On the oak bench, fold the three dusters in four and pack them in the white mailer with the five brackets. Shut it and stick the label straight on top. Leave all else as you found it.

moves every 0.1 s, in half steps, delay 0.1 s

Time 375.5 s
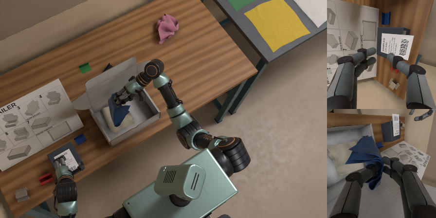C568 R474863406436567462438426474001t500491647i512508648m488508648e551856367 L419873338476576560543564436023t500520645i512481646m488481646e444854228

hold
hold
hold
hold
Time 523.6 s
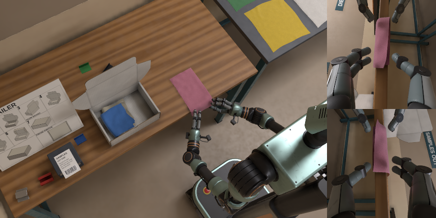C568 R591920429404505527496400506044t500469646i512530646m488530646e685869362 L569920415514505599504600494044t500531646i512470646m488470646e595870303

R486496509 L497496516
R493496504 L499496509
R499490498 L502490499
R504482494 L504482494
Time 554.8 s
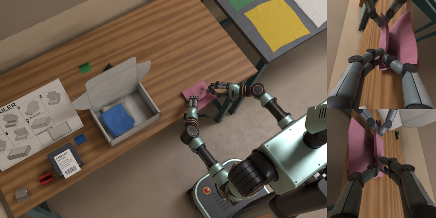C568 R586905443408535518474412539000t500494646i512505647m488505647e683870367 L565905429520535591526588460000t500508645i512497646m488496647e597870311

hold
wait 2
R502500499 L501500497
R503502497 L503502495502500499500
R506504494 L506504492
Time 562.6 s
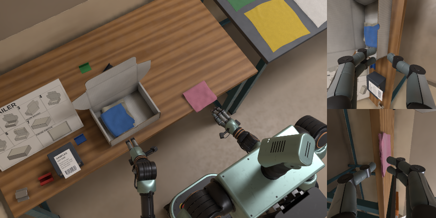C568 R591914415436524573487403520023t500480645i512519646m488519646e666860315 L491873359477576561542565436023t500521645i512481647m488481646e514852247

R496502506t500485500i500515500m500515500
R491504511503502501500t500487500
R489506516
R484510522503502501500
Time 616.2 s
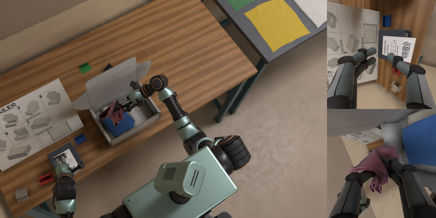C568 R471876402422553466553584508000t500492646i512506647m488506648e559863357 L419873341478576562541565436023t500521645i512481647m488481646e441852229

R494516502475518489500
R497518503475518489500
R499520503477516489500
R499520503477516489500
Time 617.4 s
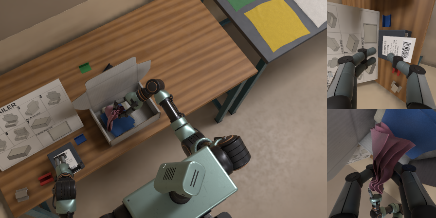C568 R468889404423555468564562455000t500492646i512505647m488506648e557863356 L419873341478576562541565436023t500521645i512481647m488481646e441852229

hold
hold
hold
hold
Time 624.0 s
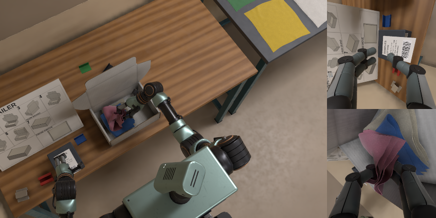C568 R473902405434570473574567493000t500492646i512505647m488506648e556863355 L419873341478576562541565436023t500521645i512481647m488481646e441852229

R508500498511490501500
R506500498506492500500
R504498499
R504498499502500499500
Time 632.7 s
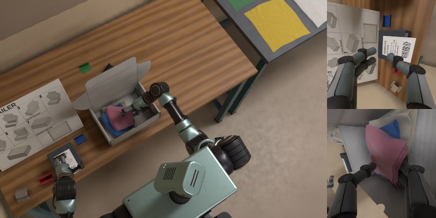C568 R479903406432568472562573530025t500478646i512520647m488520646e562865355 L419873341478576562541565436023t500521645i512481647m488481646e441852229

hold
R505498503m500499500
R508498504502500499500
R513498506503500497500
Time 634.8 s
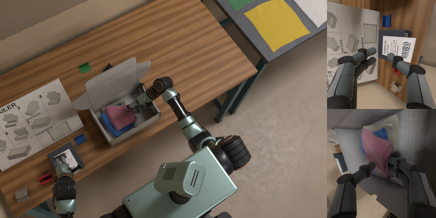C568 R486901411439575476567565536025t500479646i512520646m488520646e565864358 L419873341478576562541565436023t500521645i512481647m488481646e441852229

R513496506506500487500
R515492508508500485500
R517490507510500484500
R515486508510500484500
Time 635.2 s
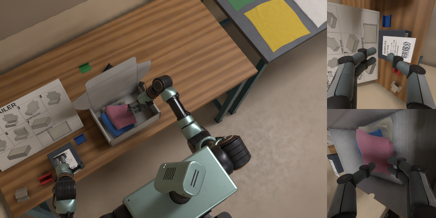C568 R489900413445581479572559538025t500479645i512520646m488520646e563864359 L419873341478576562541565436023t500521645i512481647m488481646e441852229

R515480506510500484500
R512472504508500487500
R509466501507500489500
R506462500505500490500
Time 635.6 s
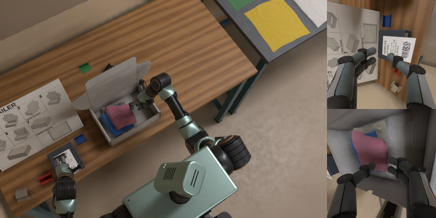C568 R492897414454587485577548541025t500479645i512520646m488520646e561863358 L419873341478576562541565436023t500521645i512481647m488481646e441852229

R503462497504500492500
R501464497503500495500
R501466496503500495500
R501464496
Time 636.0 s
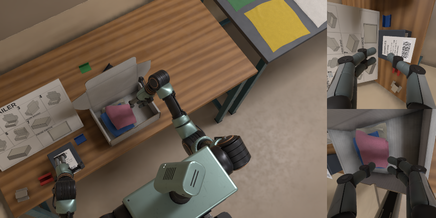C568 R492889414459590488580542543025t500479645i512520646m488520646e557862359 L419873341478576562541565436023t500521645i512481647m488481646e441852229

R501464496503500497500
R501466496503500497500
R500472494501500496500
R501480496
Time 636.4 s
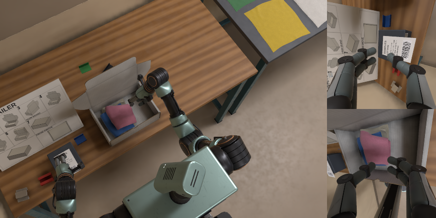C568 R492882414461592490581539543025t500479645i512520646m488520646e554861359 L419873341478576562541565436023t500521645i512481647m488481646e441852229

R501488497501498497500
R502492499
hold
hold
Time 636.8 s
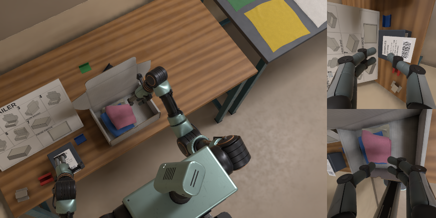C568 R492879413463592490581537544025t500479645i512520646m488520646e552860359 L419873341478576562541565436023t500521645i512481647m488481646e441852229

hold
Rt500510500i500512501m500511501
Ri500515503m500515503
Rt500511500i500515502m500515502
Ri500516501m500516501
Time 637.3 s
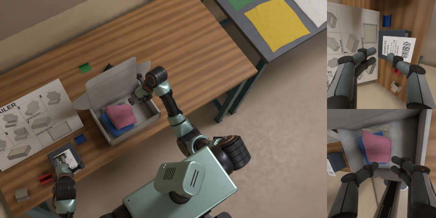C568 R492879413463592490581537544027t500487646i512531648m488530648e552860359 L419873341478576562541565436023t500521645i512481647m488481646e441852229

Rt500503500i500516500m500516500
Ri500516500m500516500
Ri500516499m500516499
Ri500514498m500515498
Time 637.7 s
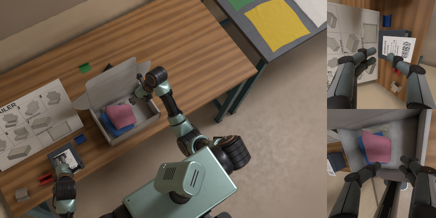C568 R492879413463592490581537544041t500491646i512549649m488549649e552860359 L419873341478576562541565436023t500521645i512481647m488481646e441852229

Ri500512498m500512498
Ri500509499m500509499
Ri500506500m500506500
Ri500505500m500505500
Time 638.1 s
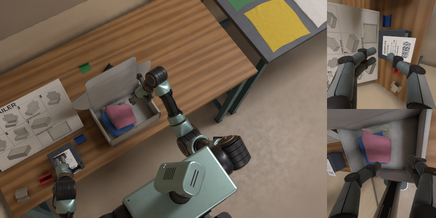C568 R492879413463592490581537544056t500491646i512564647m488563647e552860359 L419873341478576562541565436023t500521645i512481647m488481646e441852229

Ri500505500m500505500
R501498497501498502500i500506499m500506499
R501498497503492503500i500506499m500506499
R502500499507484502500i500506499m500506499
R502498499509476503500i500506499m500506499
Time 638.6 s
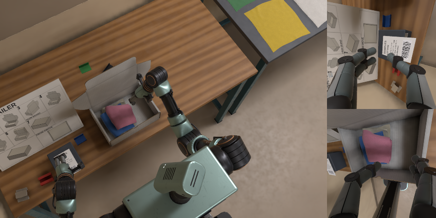C568 R492879413462592490579538548064t500491646i512572646m488572646e552861359 L419873341478576562541565436023t500521645i512481647m488481646e441852229

R499498498510470505500i500506498m500506498
R501498497512466504500
R501500497514464504500m500503499
R501500497515464506500
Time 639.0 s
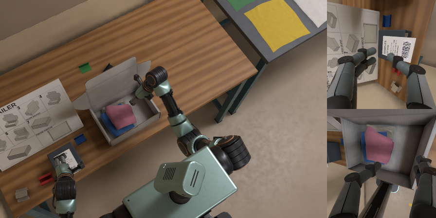C568 R492880413462592489568536564070t500491646i512578645m488578645e552861359 L419873341478576562541565436023t500521645i512481647m488481646e441852229

R499500498513466506500
R502500499513464506500
R502500499515464506500
R502500499514464504500
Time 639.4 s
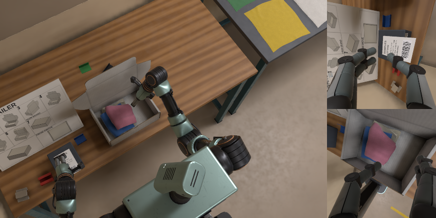C568 R491880413462592488544530585072t500491646i512579644m488580644e553861360 L419873341478576562541565436023t500521645i512481647m488481646e441852229

R499500498514464504500
R499500498513464506500
R501502497513464506500
R504502499515464506500
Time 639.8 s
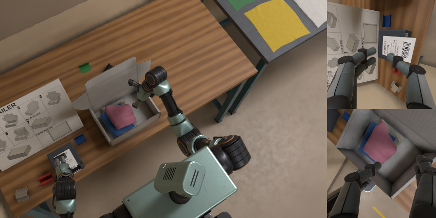C568 R491880413462591487519522596072t500491646i512579644m488580644e553860360 L419873341478576562541565436023t500521645i512481647m488481646e441852229

R502500499515466506500
R502500499515466506500
R502502499515464506500
R502502499515464506500
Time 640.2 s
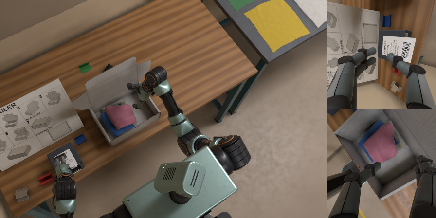C568 R491881413461591487496513599072t500491646i512579644m488580644e553860360 L419873341478576562541565436023t500521645i512481647m488481646e441852229

R503502501515466506500
R503502501515466506500
R502504499513466506500
R502504499513464508500
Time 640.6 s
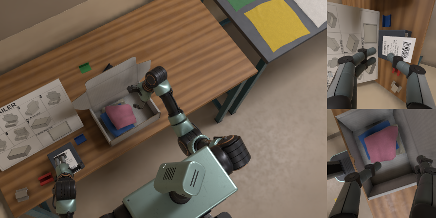C568 R491882413461591486471502596072t500491646i512579644m488580644e553861360 L419873341478576562541565436023t500521645i512481647m488481646e441852229

R502504499515464508500
R502504499515464508500
R500504500515464506500
R501504502515464506500
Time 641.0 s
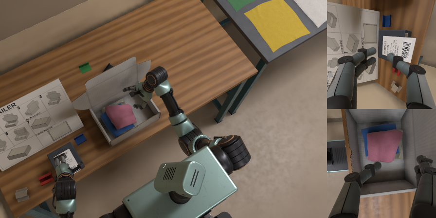C568 R491883413460591485447490584072t500491646i512579644m488580644e554861360 L419873341478576562541565436023t500521645i512481647m488481646e441852229

R501504502515466508500
R501506502515466508500
R503508501515466506500
R500508500515464506500
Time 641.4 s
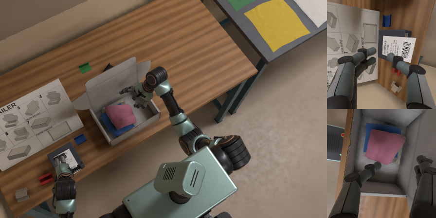C568 R490885414460590485426478564072t500491646i512579644m488580644e554861360 L419873341478576562541565436023t500521645i512481647m488481646e441852229

R500508500515464508500
R501506502513468508500
R503504501508480504500
hold
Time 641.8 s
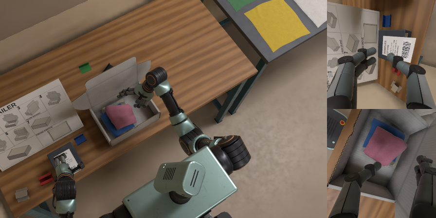C568 R490886414459590484416470544072t500491646i512579644m488580644e555861361 L419873341478576562541565436023t500521645i512481647m488481646e441852229

hold
hold
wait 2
R501496497
hold
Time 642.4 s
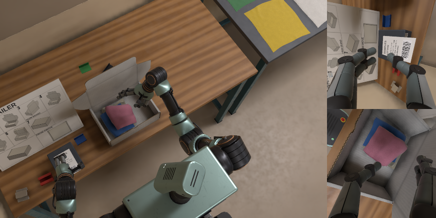C568 R490887414460590484414469541072t500491646i512579644m488580644e555861361 L419873341478576562541565436023t500521645i512481647m488481646e441852229

hold
hold
R503506501508486506500
R503512503513472508500
R504514505516464510500
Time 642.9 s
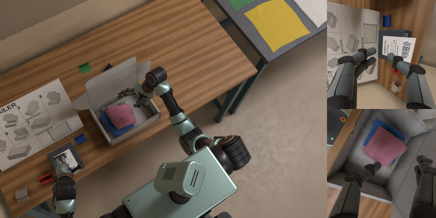C568 R490887414459590484413467537072t500491646i512579644m488580644e555861360 L419873341478576562541565436023t500521645i512481647m488481646e441852229

R504514505515464508500
R504516505515466508500
R503518503515466508500
R502520506515464508500
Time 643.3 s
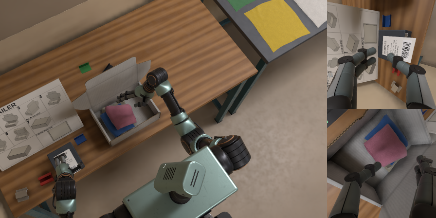C568 R490890415458589483409459511072t500491646i512579644m488580644e556861361 L419873341478576562541565436023t500521645i512481647m488481646e441852229

R502520506515464508500
R502522506515464508500
R501524504515466508500
R501526504516466510500
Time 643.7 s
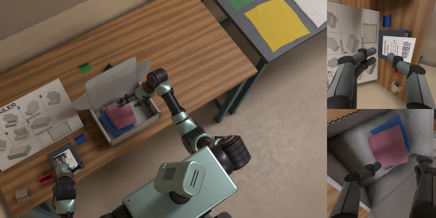C568 R490895416458589482413455482072t500491646i512579644m488580644e557861362 L419873341478576562541565436023t500521645i512481647m488481646e441852229

R502528506516466510500
R502530506513468508500
R501528504511474507500
R501522502508482506500
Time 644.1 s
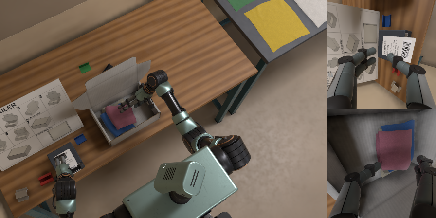C568 R490901417457588481423453457072t500491646i512579644m488580644e558861363 L419873341478576562541565436023t500521645i512481647m488481646e441852229

R501512502506490504500
R502504499
hold
hold
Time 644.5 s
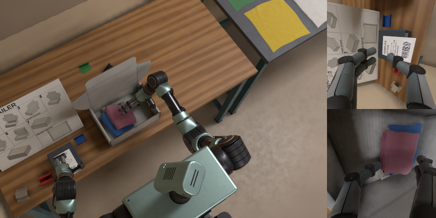C568 R490905418456588480429453448072t500491646i512579644m488580644e559861363 L419873341478576562541565436023t500521645i512481647m488481646e441852229

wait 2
R500500500501500497500
R500502500503500495500
R500506500504500492500
R499508498504500492500
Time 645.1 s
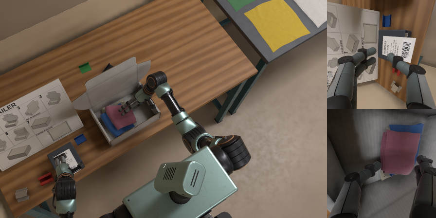C568 R490905418458589481428454448072t500491646i512579644m488580644e558861362 L419873341478576562541565436023t500521645i512481647m488481646e441852229

R497508499505500490500
R497508499505500490500
R499510498504500492500
R499512498
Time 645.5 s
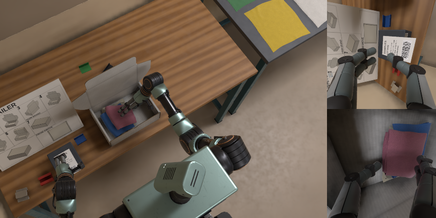C568 R489907418464592484425461446072t500491646i512579644m488580644e554860361 L419873341478576562541565436023t500521645i512481647m488481646e441852229

R499510498501500497500
R499508498
R499510498501502497500
R499510496
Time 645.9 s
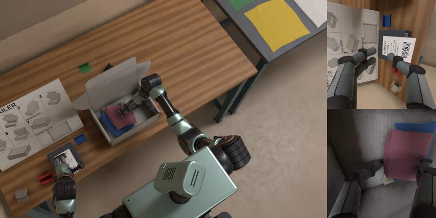C568 R489910418466593485424463446072t500491646i512579644m488580644e553860361 L419873341478576562541565436023t500521645i512481647m488481646e441852229

R496504495500500500500
R494500494
R492498494499500504500
R491498492
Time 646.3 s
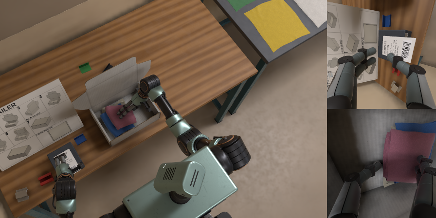C568 R488911417466593485424464446072t500491646i512579644m488580644e552860360 L419873341478576562541565436023t500521645i512481647m488481646e441852229

R493498492499500503500
R493496492497500503500
R494494494497500505500
R494492496497498505500
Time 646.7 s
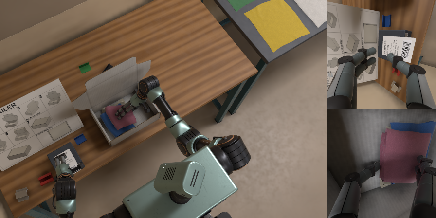C568 R485911416464592484425461447072t500491646i512579644m488580644e552860360 L419873341478576562541565436023t500521645i512481647m488481646e441852229

R496490495497498505500
R496488495497500505500
R496488495497500505500
R496488495497500505500
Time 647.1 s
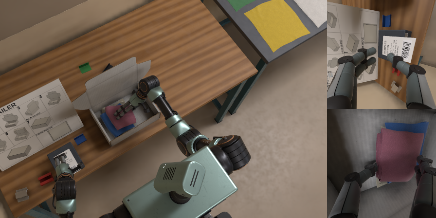C568 R484910415461590482426458447072t500491646i512579644m488580644e552860360 L419873341478576562541565436023t500521645i512481647m488481646e441852229

R499488496499500504500
R499488496499500504500
R497488497499500504500
R497490497
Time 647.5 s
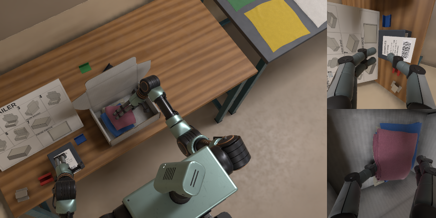C568 R483907414458589481428455448072t500491646i512579644m488580644e552860359 L419873341478576562541565436023t500521645i512481647m488481646e441852229

R499492498499500503500
hold
hold
hold
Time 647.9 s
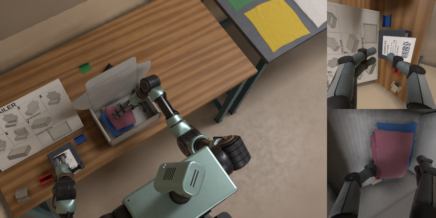C568 R482906414457588480429453448072t500491646i512579644m488580644e552860360 L419873341478576562541565436023t500521645i512481647m488481646e441852229

R501498497
R499496496501500502500
R497494497499500504500
R496492495498498507500
R494492496498498507500
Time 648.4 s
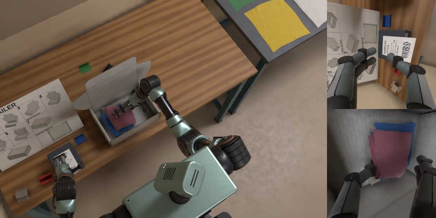C568 R482906413455587480429452448072t500491646i512579644m488580644e552861359 L419873341478576562541565436023t500521645i512481647m488481646e441852229

R493494498499500509500
R494492500499500509500
R494494502501500508500
R493494504
